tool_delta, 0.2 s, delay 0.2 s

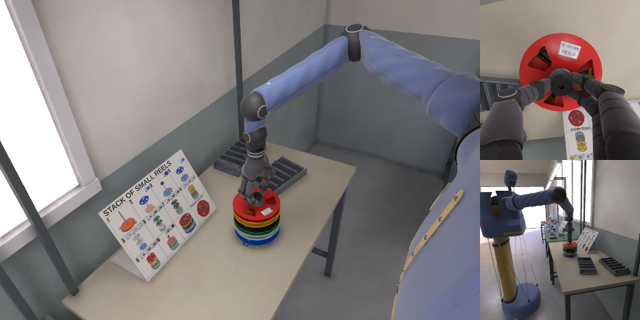R 24 854 970, 0 100 -1, -69 -1 -72, 28, tips 0 -26 176, 15 25 178, -15 24 178. Base. Camera 1040, -3 58 81, 100 4 0

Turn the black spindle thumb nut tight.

R500499499500500540485t500511496i500487496m500491497 B500500500
